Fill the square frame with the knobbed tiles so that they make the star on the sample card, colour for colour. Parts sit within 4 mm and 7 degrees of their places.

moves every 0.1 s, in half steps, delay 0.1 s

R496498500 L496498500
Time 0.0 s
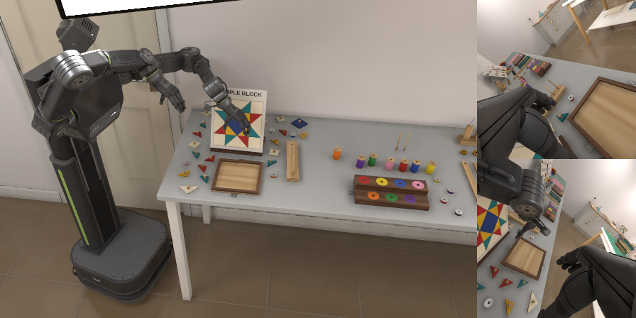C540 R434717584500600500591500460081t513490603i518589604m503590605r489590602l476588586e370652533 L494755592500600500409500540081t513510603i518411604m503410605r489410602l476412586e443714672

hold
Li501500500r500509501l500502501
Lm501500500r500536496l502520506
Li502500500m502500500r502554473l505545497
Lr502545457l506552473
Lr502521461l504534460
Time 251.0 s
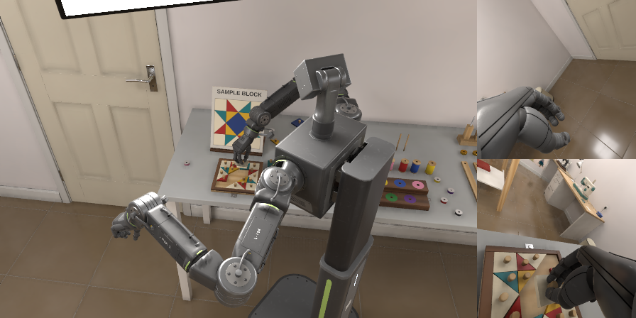C540 R496779569501600500420501440005t512531604i520547605m505549605r492535549l482535545e573704614 L417739443500600500589500454017t513475604i520446605m505446605r492467556l482467550e494713386

R394518431499492502500e372516460
R415524445
R436528458499496502500
R460528474
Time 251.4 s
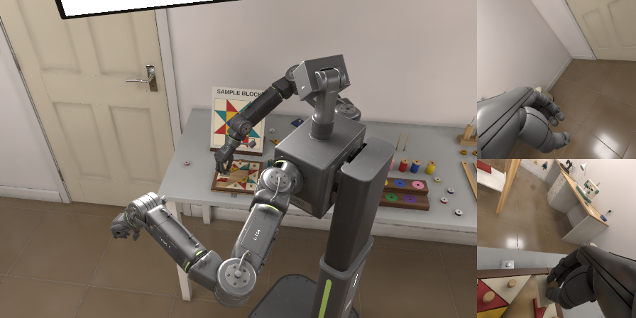C540 R481783559501600500422501437005t512531604i520547605m505549605r492535549l482535545e556707608 L417739443500600500589500454017t513475604i520446605m505446605r492467556l482467550e494713386

R479526487t499505499r500501499l500500499
hold
R500508500501500503500
hold
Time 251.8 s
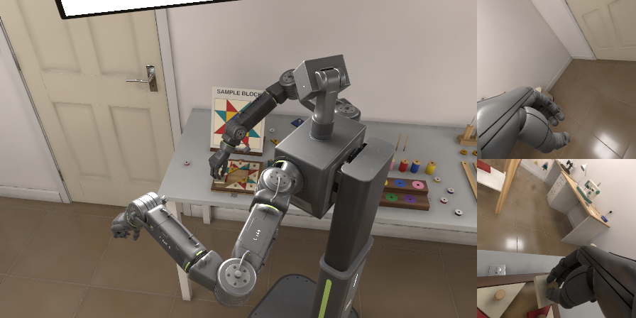C540 R478786557501600500422501437005t511530604i520547605m505549605r492536549l482535544e552710607 L417739443500600500589501454017t513475604i520446605m505446605r492467556l482467550e494713386

hold
hold
hold
R504506501499508502500
R504514501497514501500t501506498
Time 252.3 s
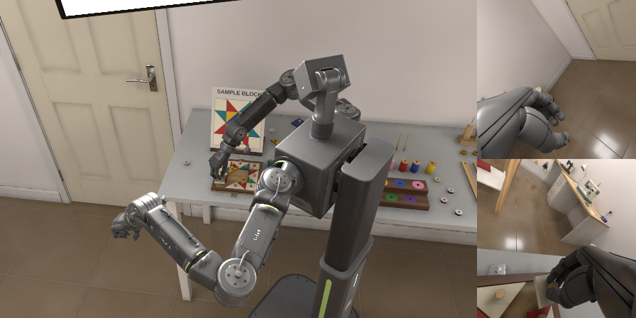C540 R478786557500600500422500437005t511530604i520547605m505549605r492536549l482535544e552710607 L417739443500600500589500454017t513475604i520446605m505446605r492467556l482467550e494713386

R506522500497514501500
R504526499
R504524501500504500500
R502520501
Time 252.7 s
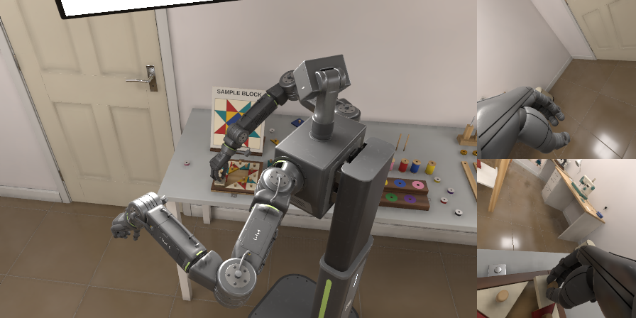C540 R478790557500600499418499442005t511530604i520547605m505549605r492536549l482535544e552712607 L417739443500600500589500454017t513475604i520446605m505446605r492467556l482467550e494713386

R502516501
R503514499
R503510499
R502510501
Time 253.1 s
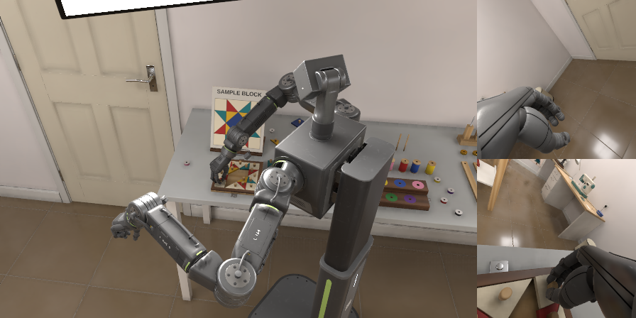C540 R478792557500600499418500443005t511530604i520547605m505548604r492536549l482535544e552713606 L417739443500600500589501454017t513475604i520446605m505446605r492467556l482467550e494713386

R502508501
Rt501507498i500499499m500500501
hold
hold
Rt501504499i500499500m500500501
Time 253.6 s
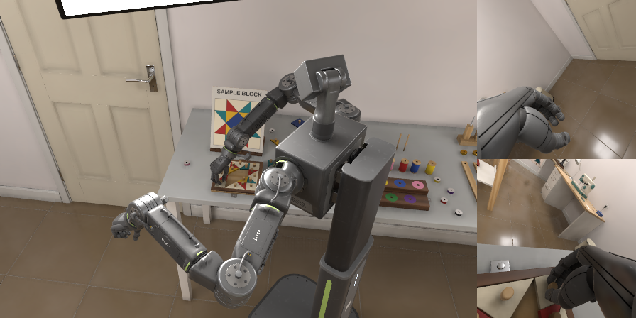C540 R478793557500600500418499443006t511527605i520546605m505547603r492536549l482535544e552714606 L417739443500600500589501454017t513475604i520446605m505446605r492467556l482467550e494713386

Rt499500500i500500501m500499500
Rt500499500i500501500m500501500
Rt500499500i500502500m500502500
Rt500498500i500504500m500504501
Rt500498500i500504501m500505501
Rt500497500i500505501m500506501
Rt500498500i500506501
Rm500506502
Ri500506501
R502498501
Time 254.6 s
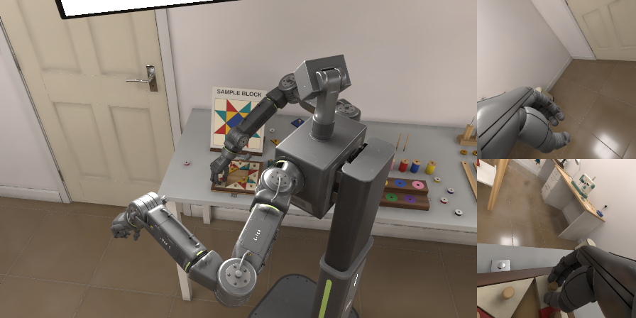C540 R478793557500600499418499443013t511524605i519549604m505551603r492536549l482535544e552714606 L417739443500600500589501454017t513475604i520446605m505446605r492467556l482467550e494713386

R502490501i501505502
R502476501i501505502m501505503e501480503
R504458501i501502501e506466506
R515446507t501500500m500499501r500500502l500500501
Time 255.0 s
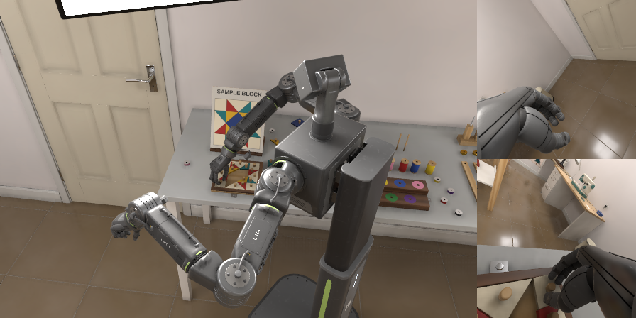C540 R478790557500600500418500443019t511524605i520555606m506556605r492536549l482535544e552711607 L417739443500600500589500454017t513475604i520446605m505446605r492467556l482467550e494713386

R530446516500498500500t501501500i500499500m500498500l500500503
R553456532500496500500r500498503
R577470548500492500500r500498503l500500503
R597482564500490500500r500499504l501498503
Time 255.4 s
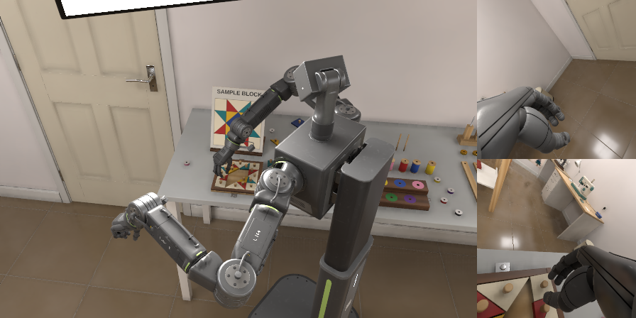C540 R485783561500600500419500441017t512525605i520554606m506554606r492534552l482534547e560706610 L417739443500600500589501454017t513475604i520446605m505446605r492467556l482467550e494714386

R611488572500488500500r500500504e622490534
R620494575501488498500r500500502l501499502
R624498579501486498500r500500501l500500501
R625502579501486498500
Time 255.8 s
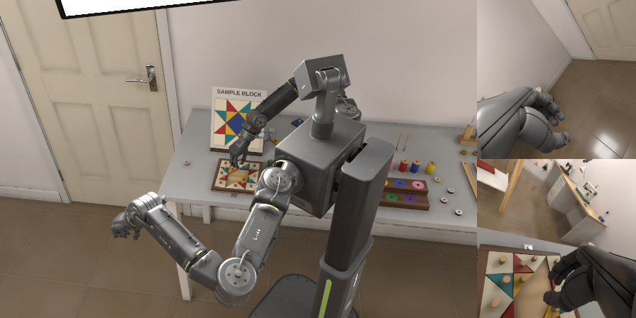C540 R503781573499600500423500436016t512525605i520554606m506554605r492534555l482533550e581705616 L417739443500600500589500454017t513475604i520446605m505446605r492467556l482467550e494713386

R625502579499486497500
R622504576499488497500
R615506572499488497500
R598512562501490498500
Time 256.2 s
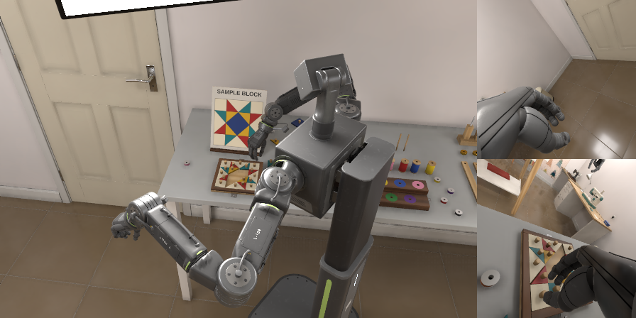C540 R522782586500600500428500431016t512525605i520554606m506554605r492534555l482533550e604708614 L417739443500600500589501454017t513475604i520446605m505446605r492467556l482467550e494713386

R577522548501492498500
R552526534
R531528521
R518520510
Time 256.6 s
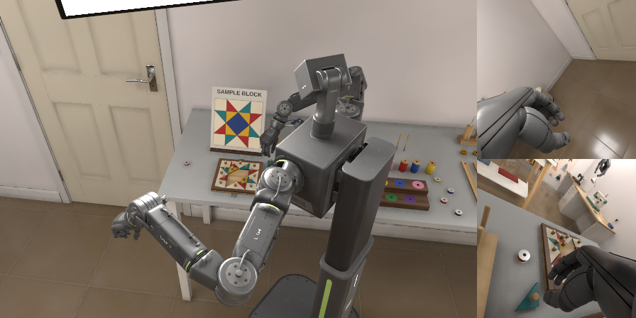C540 R532785592500600500430500429016t512525605i520554606m506554605r492534555l482533550e613710612 L417739443500600500589501454017t513475604i520446605m505446605r492467556l482467550e494713386

R509512503500498500500
hold
hold
hold
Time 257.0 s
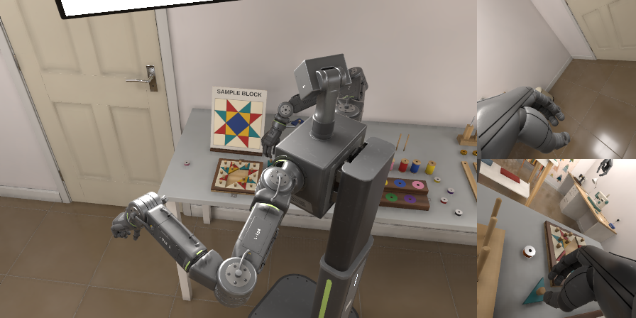C540 R533787593500600500431500428016t512525605i520554606m506554605r492534555l482533550e613710612 L417739443500600500589501454017t513475604i520446605m505446605r492467556l482467550e494713386

hold
R500510500
R498522499e485498506
R499536497
R501542498
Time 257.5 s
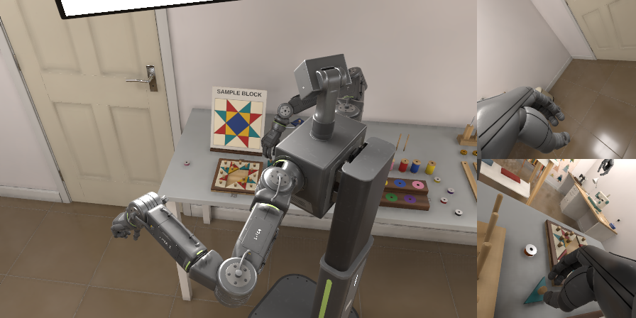C540 R532791593500600500431500428016t512525605i520554606m506554605r492534555l482533550e611711612 L417739443500600500589500454017t513475604i520446605m505446605r492467556l482467550e494713386

R503538499
R503530499
hold
R502508501
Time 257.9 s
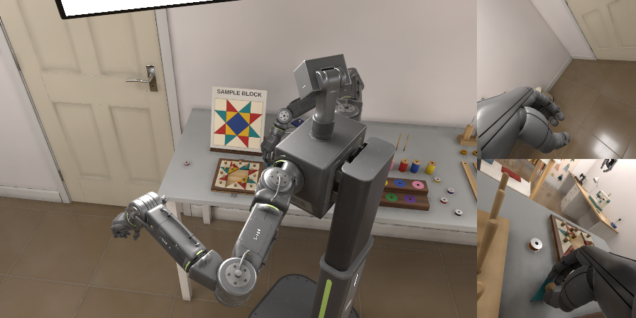C540 R532795592500600500431500428016t512525605i520554606m506554605r492534555l482533550e609712613 L417739443500600500589501454017t513475604i520446605m505446605r492467556l482467550e494713386

hold
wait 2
Rt500506500i500493500m500494500
hold
Rt500506500i500493500m500494500
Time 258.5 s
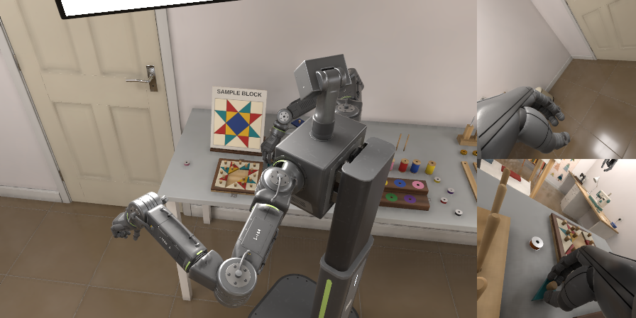C540 R532795592500600500431500428009t512528605i520549606m506550606r492534555l482533550e609712613 L417739443500600500589501454017t513475604i520446605m505446605r492467556l482467550e494713386

Rt500504500i500492499m500494500
Rt501503499i499497499m500498499
Rt501508497i499496498m499497498r500500499l500500499
Rt501510497r500500497l500500498
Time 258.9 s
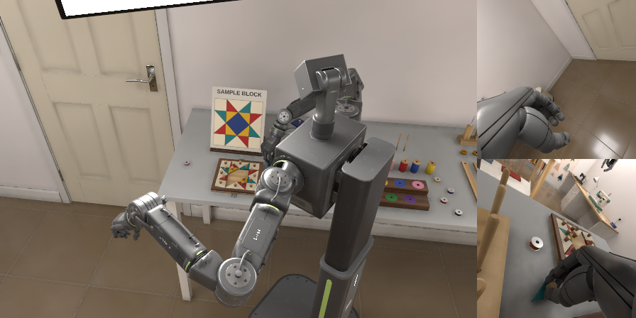C540 R532796592500600500431500428006t512529605i520547606m506547606r492534555l482533550e609712613 L417739443500600500589501454017t513475604i520446605m505446605r492467556l482467550e494713386

Rt501509497i499496498l501500498
Rl501500498
R503496499r500500498l501500498
R503492499
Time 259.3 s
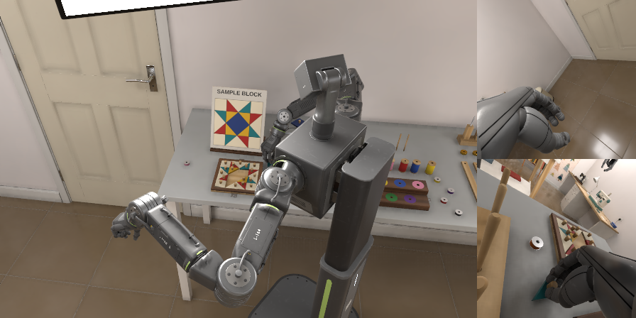C540 R532796593500600500431500428004t512530604i521547606m505548605r492534552l483533547e609712613 L417739443500600500589501454017t513475604i520446605m505446605r492467556l482467550e494713386

R502488501
R500480500t501507498m500497498r500501498l500501498
R500470500
R497458497
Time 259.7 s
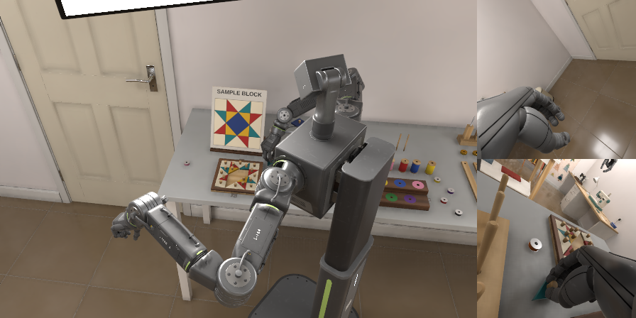C540 R532793593500600500431500428004t512530604i521547606m505547605r492534550l482534545e610711613 L417739443500600500589500454017t513475604i520446605m505446605r492467556l482467550e494713386

R490444491
R475438479
R457442465498502499500
R435450449e440480516
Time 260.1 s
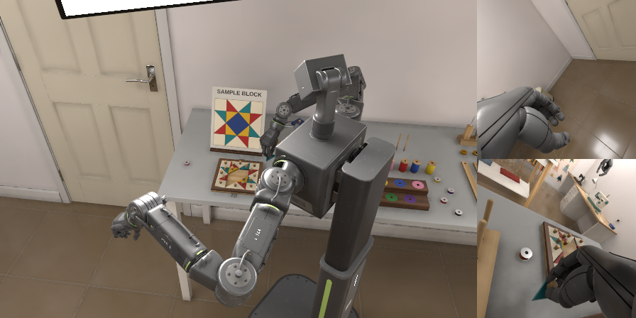C540 R529784590500600500430500428004t512530604i521547606m505547605r492534550l482534545e610709613 L417739443500600500589501454017t513475604i520446605m505446605r492467556l482467550e494713386

R416462435e410478519
R403474424500502500500
R395484417
R392494414
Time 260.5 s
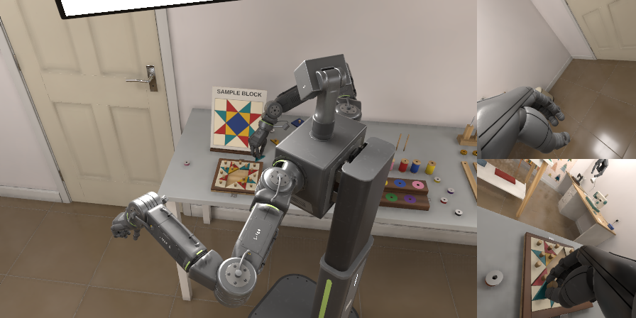C540 R514779579501600500430501429004t512530604i521547606m505547605r492534550l482534545e594706616 L417739443500600500589500454017t513475604i520446605m505446605r492467556l482467550e494713386

R392502414499502502500e356492490
R397510417e359496481
R405516424
R420522436499502502500
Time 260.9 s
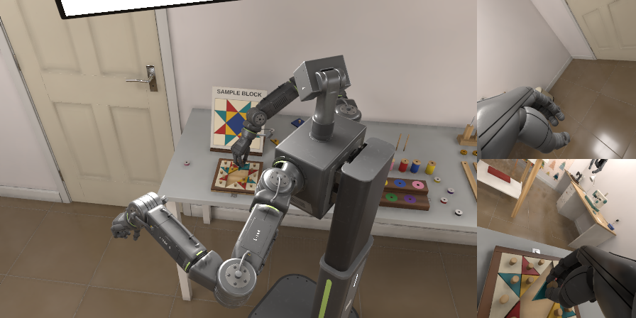C540 R496780566501600500429501429004t512530604i521547606m505547605r492534550l482534545e571705614 L417739443500600500589501454017t513475604i520446605m505446605r492467556l482467550e494714386

R438528450
R460528468
R477526482
R490520492
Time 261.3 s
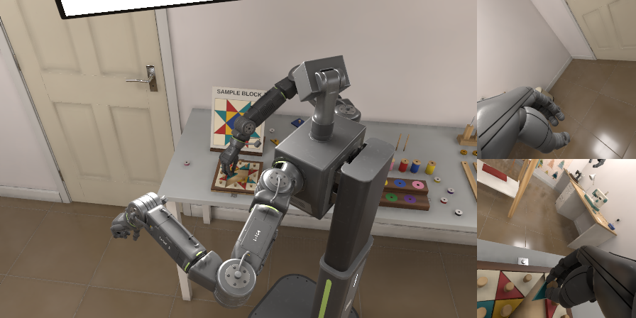C540 R488785559501600500429501430004t512530604i521547606m505547605r492534550l482534545e560707610 L417739443500600500589501454017t513475604i520446605m505446605r492467556l482467550e494714386

R497512497501502503500i498494498m500498499r499501499
hold
hold
hold
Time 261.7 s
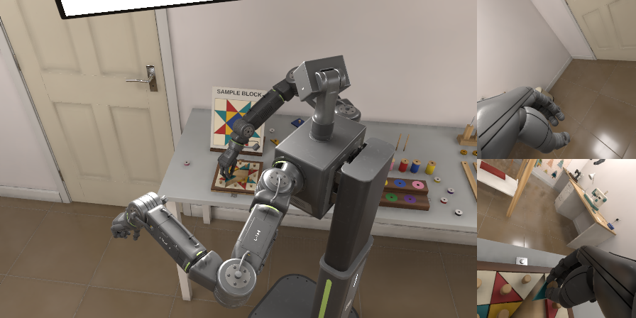C540 R487786559500600500428500430004t512530604i520547606m505548605r491535549l482534545e559708610 L417739443500600500589501454017t513475604i520446605m505446605r492467556l482467550e494714386

hold
R508506501
R510514501
R510524501
R506528500
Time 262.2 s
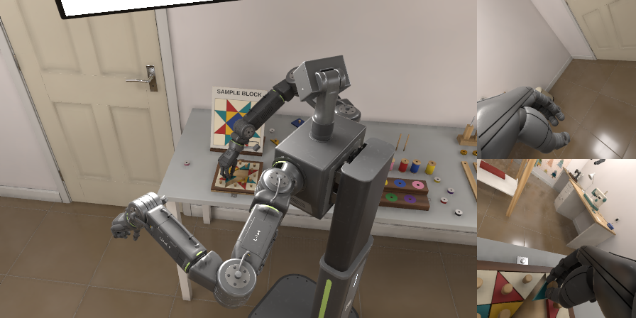C540 R488787559500600500428500430004t512530604i520547606m505548605r491535549l482534545e559709610 L417739443500600500589500454017t513475604i520446605m505446605r492467556l482467550e494714386

R504526501
R503522499
R503518499e493508496
R503512499e491506495
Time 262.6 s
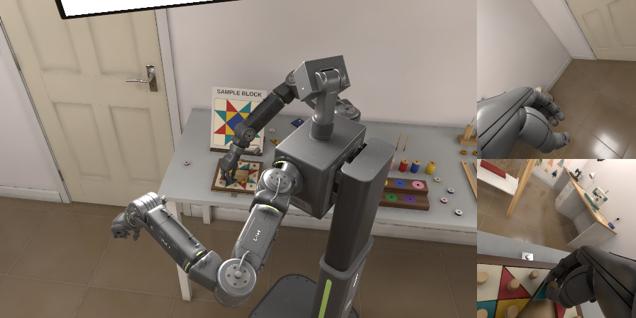C540 R488792559500600500428500430004t512530604i520547606m505548605r491535549l482534545e559712610 L417739443500600500589500454017t513475604i520446605m505446605r492467556l482467550e494714386

R501508496e491504495
R500504494e494500498
R498502493e494500498
R497502495e494500498
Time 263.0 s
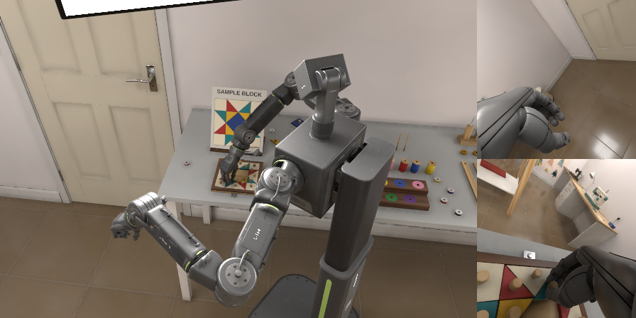C540 R488793558500600500428500430004t512530604i520547606m505548605r491535549l482534545e558712609 L417739443500600500589500454017t513475604i520446605m505446605r492467556l482467550e494713386

Re498500499
hold
hold
hold
